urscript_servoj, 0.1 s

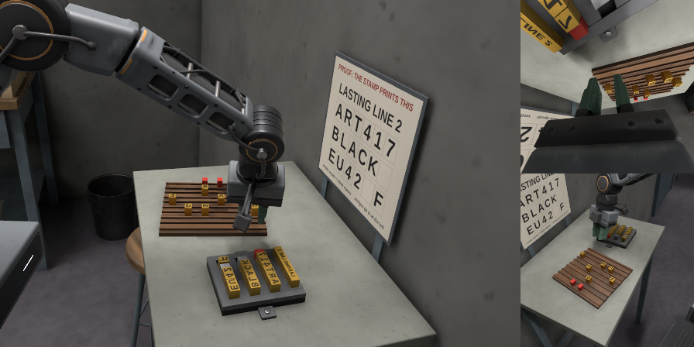R joints -11 38 84 23 55 -88, 577 160 934, 0 33 -95, -100 6 2, 23. Torso joints 477. Camera 512 -533 1369, 9 89 -45, 99 -6 8
servoj([-0.1893, 0.6701, 1.4725, 0.3973, 0.9685, -1.5442])
rq_move(193)
set_torso([0.477])

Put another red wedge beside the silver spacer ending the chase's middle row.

servoj([-0.2512, 0.6523, 1.4991, 0.3612, 0.8993, -1.3069])
